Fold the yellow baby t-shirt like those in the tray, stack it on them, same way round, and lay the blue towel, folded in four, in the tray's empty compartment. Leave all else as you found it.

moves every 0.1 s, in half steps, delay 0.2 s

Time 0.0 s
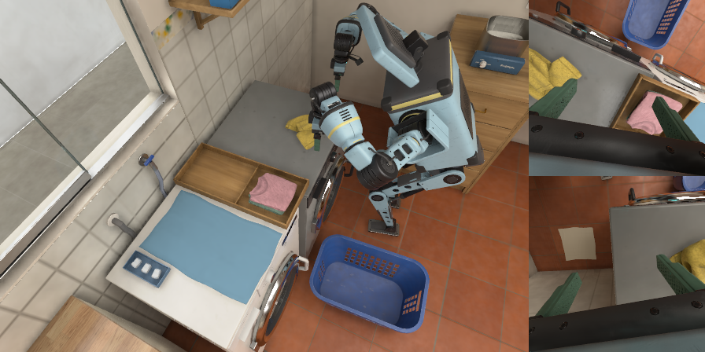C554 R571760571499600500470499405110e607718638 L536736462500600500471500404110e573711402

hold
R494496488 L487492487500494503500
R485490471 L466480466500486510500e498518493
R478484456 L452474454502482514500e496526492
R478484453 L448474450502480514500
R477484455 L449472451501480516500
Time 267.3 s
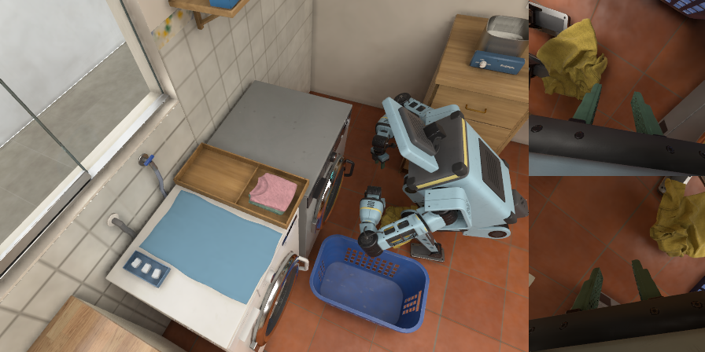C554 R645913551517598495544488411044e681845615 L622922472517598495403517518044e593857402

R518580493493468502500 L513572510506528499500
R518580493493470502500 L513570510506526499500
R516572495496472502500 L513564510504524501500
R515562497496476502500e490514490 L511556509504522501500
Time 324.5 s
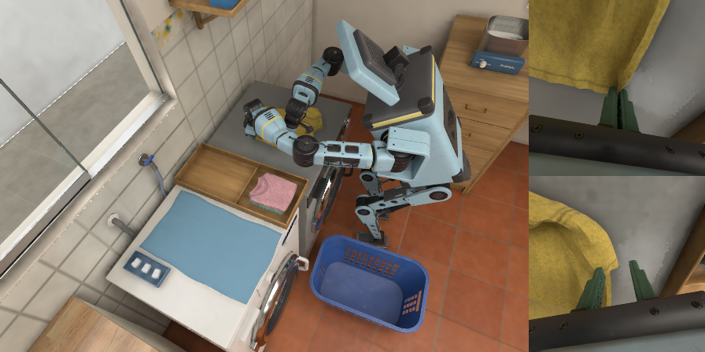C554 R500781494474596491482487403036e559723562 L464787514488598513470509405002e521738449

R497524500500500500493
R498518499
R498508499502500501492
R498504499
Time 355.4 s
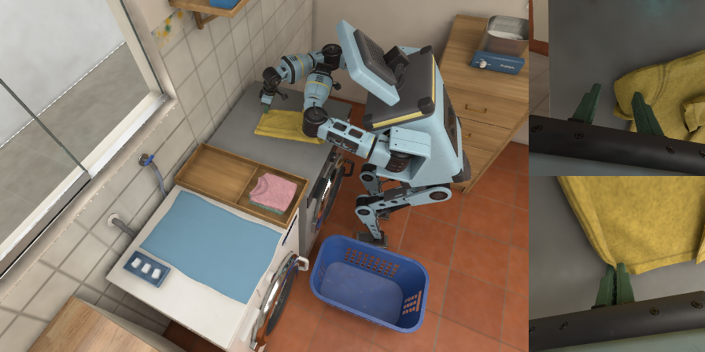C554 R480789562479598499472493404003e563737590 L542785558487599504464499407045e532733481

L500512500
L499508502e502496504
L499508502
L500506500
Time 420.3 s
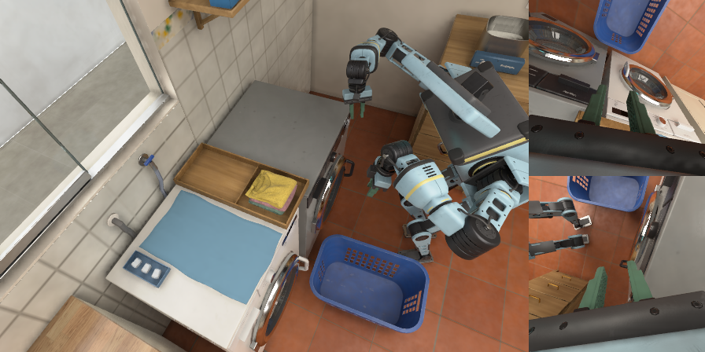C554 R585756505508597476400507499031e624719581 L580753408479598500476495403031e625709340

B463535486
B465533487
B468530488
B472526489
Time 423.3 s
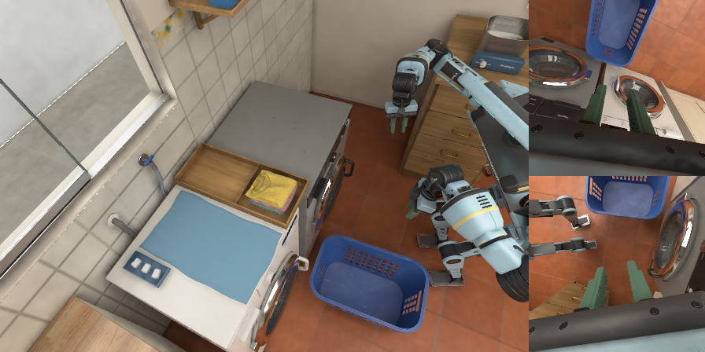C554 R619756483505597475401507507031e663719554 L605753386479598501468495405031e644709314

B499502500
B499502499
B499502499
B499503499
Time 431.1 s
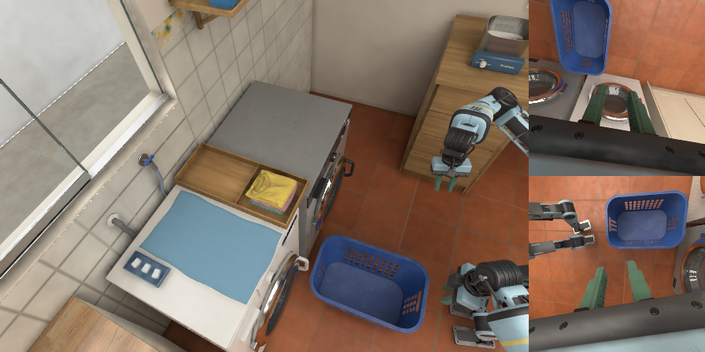C554 R640756406501597475403507523031e695719470 L611754312480598505454495411031e638709236

B503536491
B503534492
B503533492
B502531492
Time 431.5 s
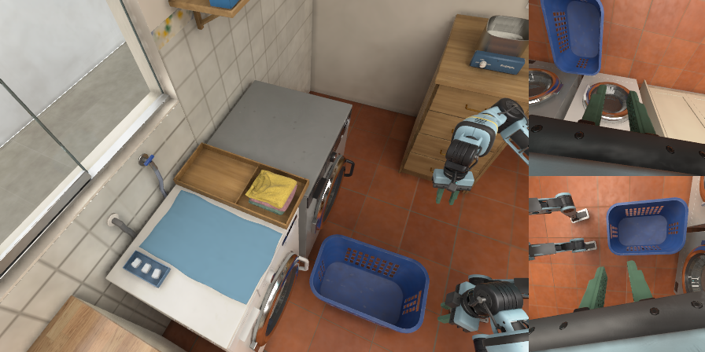C554 R637756393501597475403507525031e694719456 L605753301480598505451495413031e631709223

B502529493
B502527494
B502524494
B502522495
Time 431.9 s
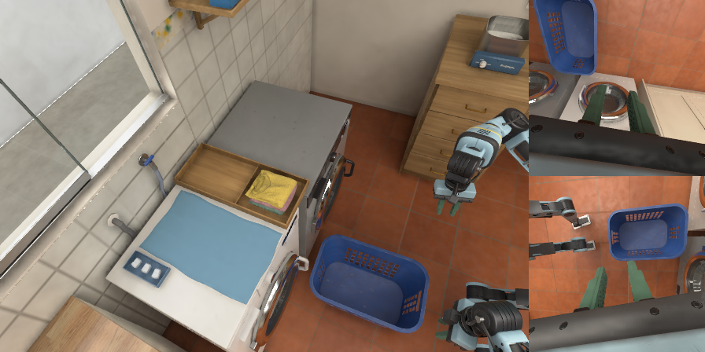C554 R635756384500597475404507527031e693719447 L601753292480598506450495414031e626709215

B502519496
B501516496
B501513497
B501510498
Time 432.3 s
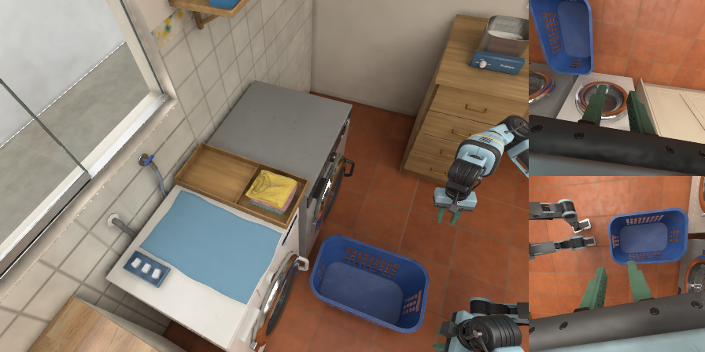C554 R633756377500597475404507528031e692719438 L598753285480598506449495414031e621709208

B501506498
B500503499
B500502499
B502504499
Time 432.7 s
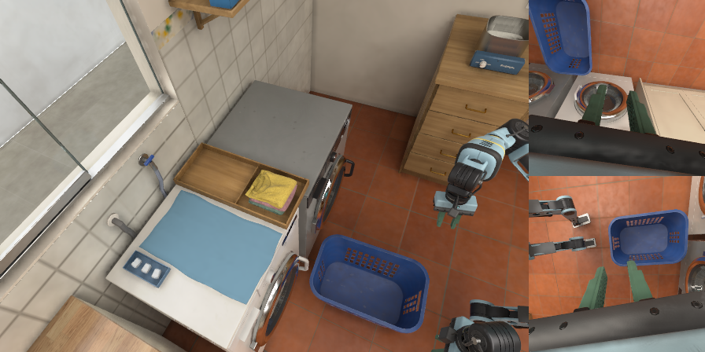C554 R632756374500597475405507529031e691719434 L596754283480598506448495415031e618709204

B504509498
B507514497
B509518495
B510522494
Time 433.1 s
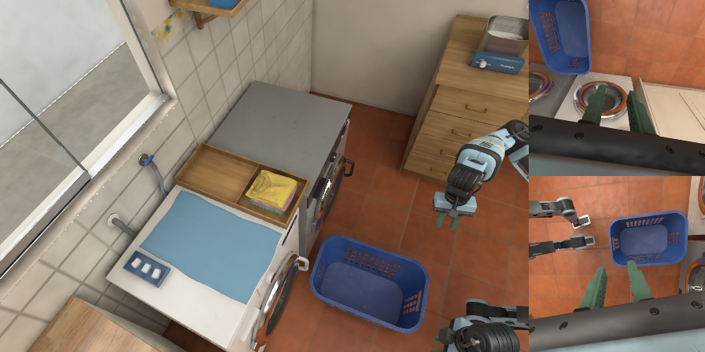C554 R630756373499597475405507530031e691719433 L595753282480598506448495415031e617709203

B511526493
B513529493
B515531492
B516533491
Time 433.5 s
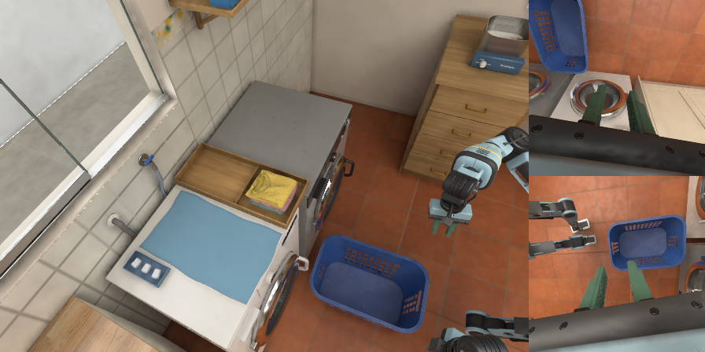C554 R625756366499597475405507531031e686719426 L587753276480598506446495416031e608709197

B517535491
B517536491
B517537490
B518537490
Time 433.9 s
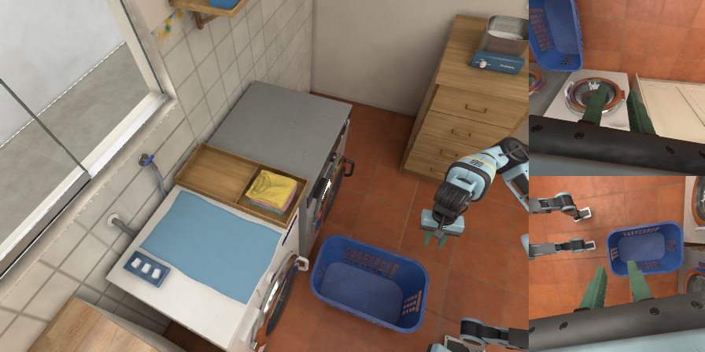C554 R615756357498597475406507534031e679719415 L575753267480598507444495417031e595709189

B518537490
B517536491
B516534491
B515532491
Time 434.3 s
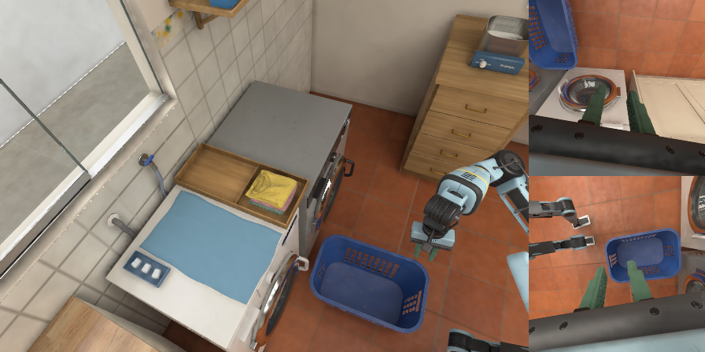C554 R603756345498597475407507537031e668719400 L560754257481598508441495419031e576709177

B514529492
B512527493
B511523494
B509520495
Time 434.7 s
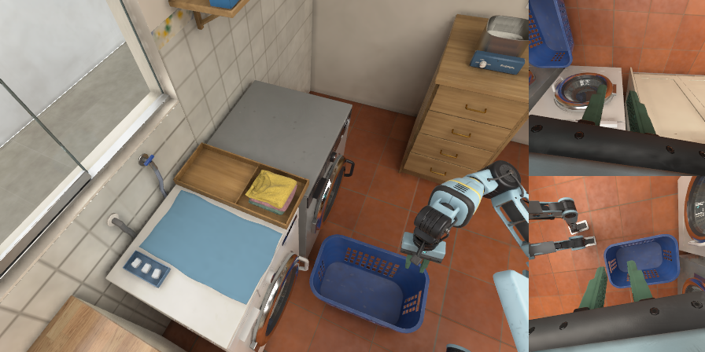C554 R596756338497597475408507539031e662719393 L551753251481598508439495421031e566709172

B507516496
B505511497
B503506498
B502503499
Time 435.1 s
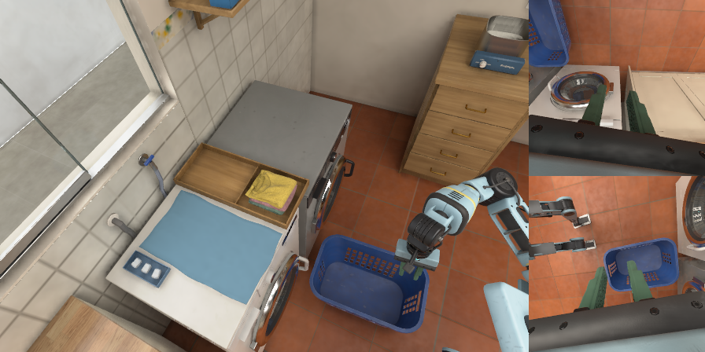C554 R590756333497597475409507540031e657719386 L544754247481598509438495422031e556709166

B507503499
B518507497
B530513494
B541517491
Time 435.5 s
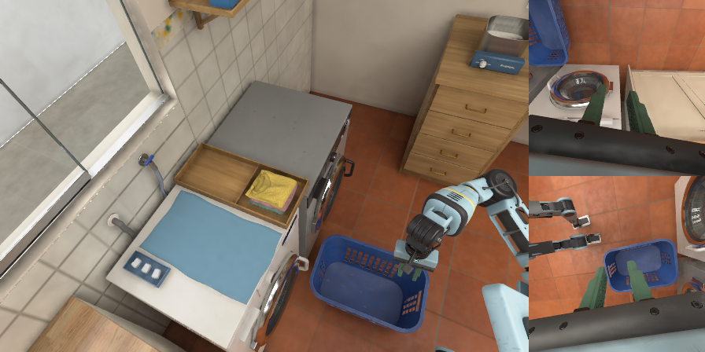C554 R589756333496597475409507541031e655719385 L542753247481598509438495422031e555709166

B549520489
B554523488
B557524488
B558524488
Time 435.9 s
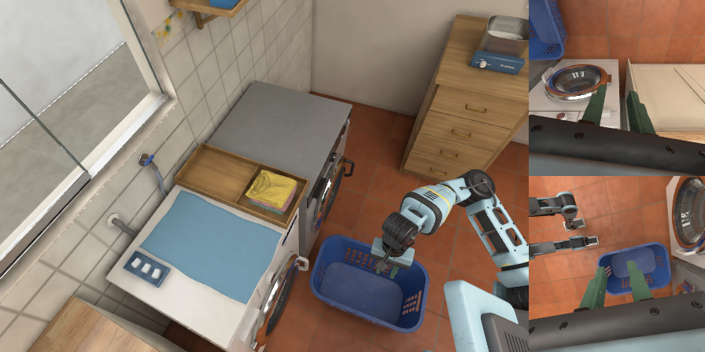C554 R571756336496597475410507543031e641719386 L522753251481598509436495424031e535709170

B556523488
B551521489
B543518491
B534514493
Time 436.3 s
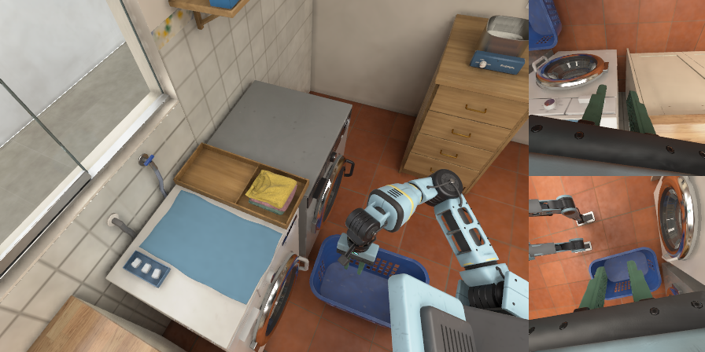C554 R547756341495597475412507547031e619719388 L495754258482598510433495426031e505709176

B524510495
B512505497
hold
hold
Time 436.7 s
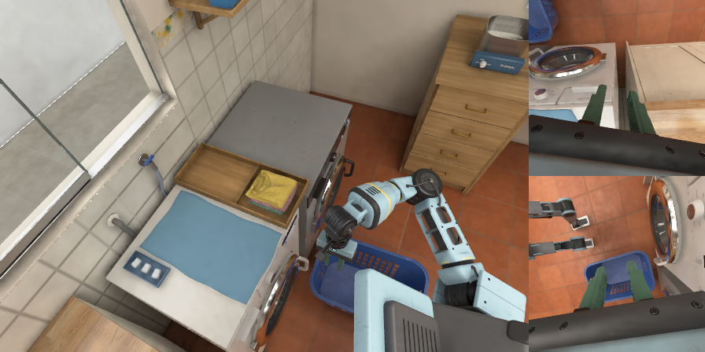C554 R533756344495597475413508548031e605719390 L480754262482598510431495428031e485709181

hold
hold
hold
hold
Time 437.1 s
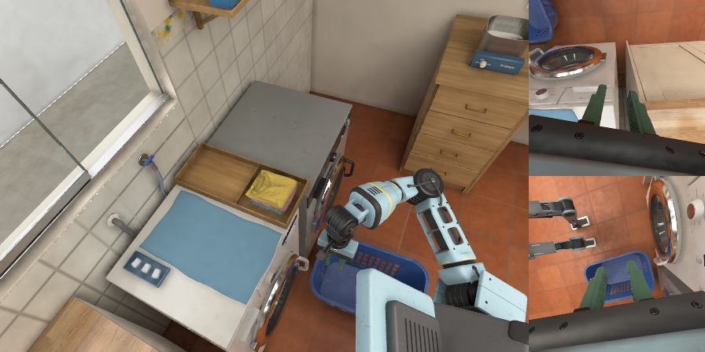C554 R534756344494597475413507548031e605719390 L481753262482598510431495428031e486709181

hold
B501500500
B509500500
B522501499
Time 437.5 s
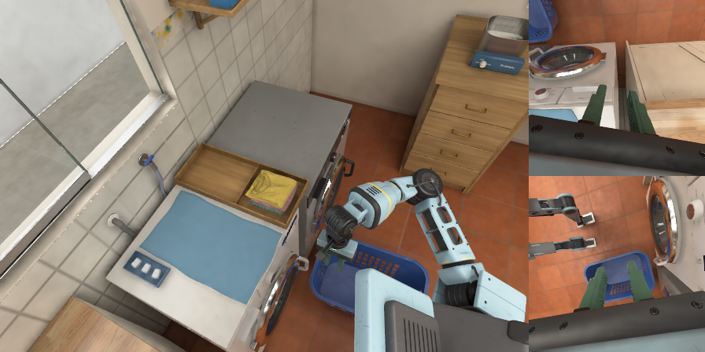C554 R534756344494597475413507548031e605719390 L481753262482598510431495428031e486709180

B536502498
B548503498
B556503498
B559503498
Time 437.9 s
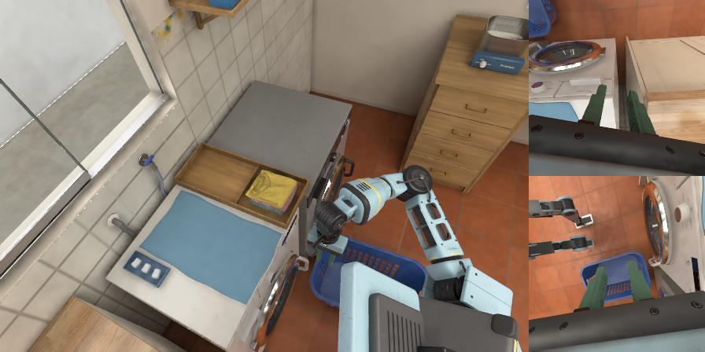C554 R525756349494597476413507549031e598719394 L471753267482598510431495428031e478709185

B558503498
B553503498
B545502498
B534502499
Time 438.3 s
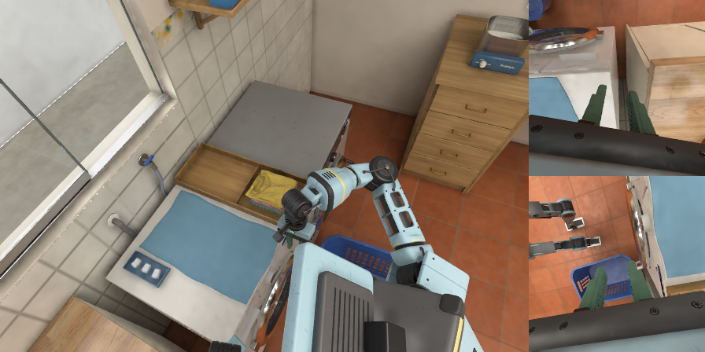C554 R502756361494597475413507549031e576719405 L448754280482598510431495428031e455709197

B521501499
hold
hold
hold
